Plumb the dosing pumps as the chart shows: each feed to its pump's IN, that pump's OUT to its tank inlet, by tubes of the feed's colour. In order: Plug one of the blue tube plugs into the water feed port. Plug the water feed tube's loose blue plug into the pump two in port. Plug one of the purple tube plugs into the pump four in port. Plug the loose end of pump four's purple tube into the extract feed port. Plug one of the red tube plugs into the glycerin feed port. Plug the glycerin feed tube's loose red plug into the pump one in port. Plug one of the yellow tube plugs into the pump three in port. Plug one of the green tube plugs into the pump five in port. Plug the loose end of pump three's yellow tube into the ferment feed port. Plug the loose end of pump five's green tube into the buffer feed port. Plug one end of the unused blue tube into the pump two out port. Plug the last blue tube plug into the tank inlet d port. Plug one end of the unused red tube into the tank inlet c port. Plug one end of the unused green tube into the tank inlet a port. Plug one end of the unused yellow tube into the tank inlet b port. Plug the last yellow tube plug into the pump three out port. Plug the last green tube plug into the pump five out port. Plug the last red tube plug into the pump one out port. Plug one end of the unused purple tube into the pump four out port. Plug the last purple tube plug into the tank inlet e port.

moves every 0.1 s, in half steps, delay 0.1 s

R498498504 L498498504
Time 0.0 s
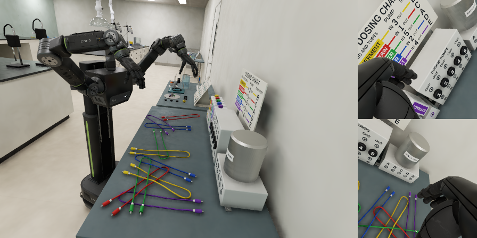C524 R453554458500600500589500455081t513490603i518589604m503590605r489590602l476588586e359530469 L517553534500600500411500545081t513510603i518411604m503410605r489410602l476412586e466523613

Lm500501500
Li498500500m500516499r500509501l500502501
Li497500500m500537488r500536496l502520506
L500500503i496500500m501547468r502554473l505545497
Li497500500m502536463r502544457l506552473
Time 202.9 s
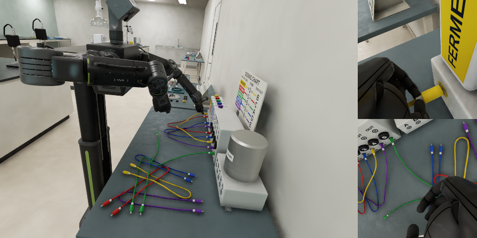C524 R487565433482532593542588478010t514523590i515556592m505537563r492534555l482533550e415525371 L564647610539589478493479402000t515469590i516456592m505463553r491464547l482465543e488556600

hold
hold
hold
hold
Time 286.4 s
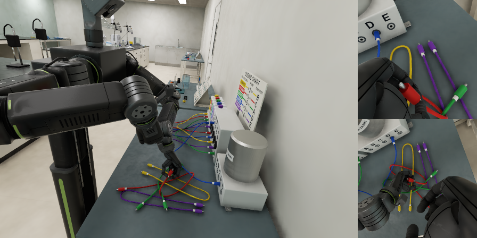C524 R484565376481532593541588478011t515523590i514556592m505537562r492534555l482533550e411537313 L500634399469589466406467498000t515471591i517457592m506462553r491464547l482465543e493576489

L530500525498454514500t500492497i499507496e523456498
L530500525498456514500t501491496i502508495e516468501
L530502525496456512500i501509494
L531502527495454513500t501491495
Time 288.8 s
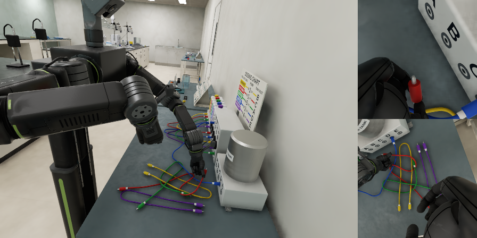C524 R484565376481532593541588478011t515523590i514556592m505537562r492534555l482533550e411537313 L541648418527566430495428431000t514470590i516458592m506462552r491464547l482465543e492578493

Lt501493497i501507496
Lt501494497i501506496
hold
hold
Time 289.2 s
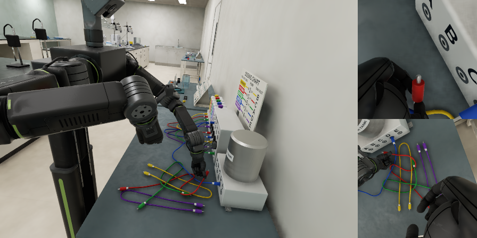C524 R484565376481532593541588478011t515523590i514556592m505537562r492534555l482533550e411537313 L542649418527565429495428431000t514470590i517458592m506462552r491464547l482465543e492578492

hold
R499498506503500500500
R502494513510502503500
R507490524520506510500
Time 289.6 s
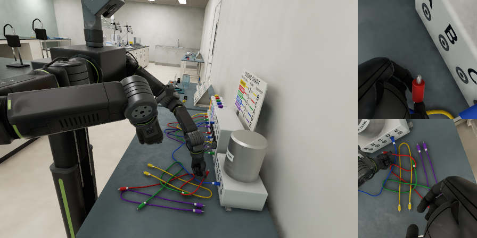C524 R484565376481532593541589478011t515523590i514556592m505537562r492534555l482533550e411537313 L542649418527565429495428431000t514470590i517458592m506462552r491464547l482465543e492578492

R514486534533510516500
R526480543546516524500
R541474547556524531500
R557472545568532540500
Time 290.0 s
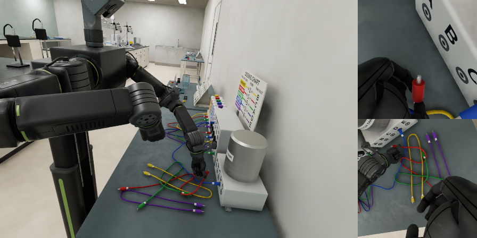C524 R486562381484514598533594492011t515523590i514556592m505537562r492534555l482533550e414537313 L542649418527565429495428431000t514470590i517458592m506462552r491464547l482465543e492578492

R577476539575542550500
R599486525580554561500
R621506507579566574500
R638540487578576585500
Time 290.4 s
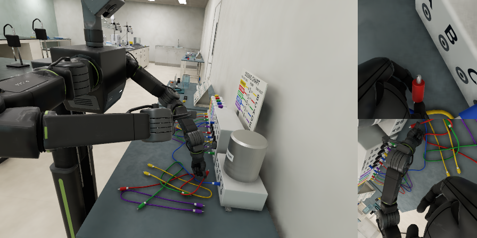C524 R499557388508471595508595529011t515523590i514556592m505537562r492534555l482533550e423537313 L542649418527565429495428431000t514470590i517458592m506462552r491464547l482465543e492578492

R645584466572584598500
R640636449566590610500
R620690434557594621500
R583738431548594630500e564550521
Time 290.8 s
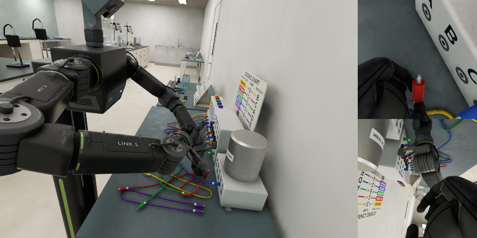C524 R526567383568457560484571569011t515523590i514556592m505537562r492534555l482533550e434541314 L542649418527565429495428431000t514470590i517458592m506462552r491464547l482465543e492578492

R537770434540592636500e559556524
R502764447541592643500e556554527
R483720473548592647500
R471662508558594647500e553550533
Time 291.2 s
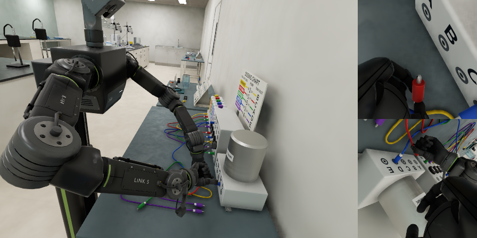C524 R538611369598517507488535593011t515523590i514556592m505537562r492534555l482533550e444551318 L542649418527565429495428431000t514470590i517458592m506462552r491464547l482465543e492578492

R455610547564588646500e549548534
R436568580565578640500e542546534
R424534601564564631500e539542534
R422504607558552619500e533538533
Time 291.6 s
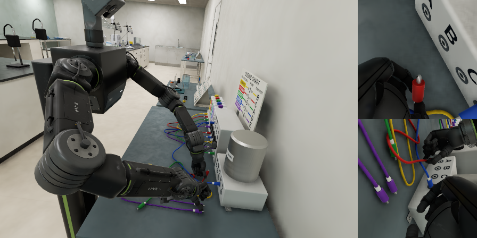C524 R531637373547587486524503597011t515523590i514556592m505537562r492534555l482533550e453559323 L542649418527565429495428431000t514470590i517458592m506462552r491464547l482465543e492578492

R425482602551538603500e528534529
R435470591543526587500e523528525
R446466573534516569500e518524522
R462468554526510550500e512518516
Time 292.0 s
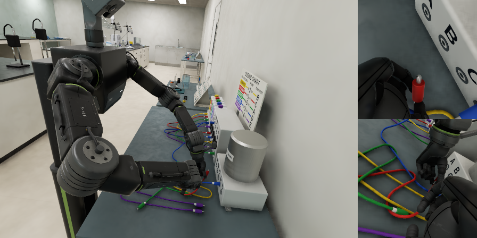C524 R516637391483598512549498587011t515523590i514556592m505537562r492534555l482533550e457564328 L542649418527565429495428431000t514470590i517458592m506462552r491464547l482465543e492578492

R478478531516506530500
hold
hold
hold
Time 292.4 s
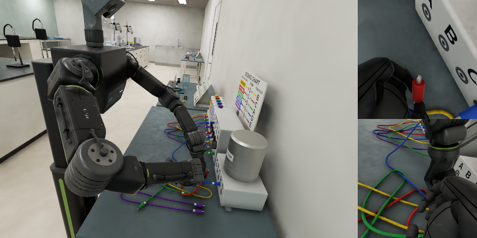C524 R510633398462589524554500584011t515523590i514556592m505537562r492534555l482533550e459566330 L542649418527565429495428431000t514470590i517458592m506462552r491464547l482465543e492578492

R498516501
R497532502498500501500
R497546502
R498550504
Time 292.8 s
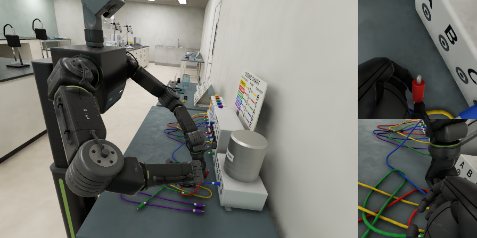C524 R510635398462589525554500584011t515523590i514556592m505537562r492534555l482533550e459568331 L542649418527565429495428431000t514470590i517458592m506462552r491464547l482465543e492578492

R500544503
R500532503
R498518501
hold
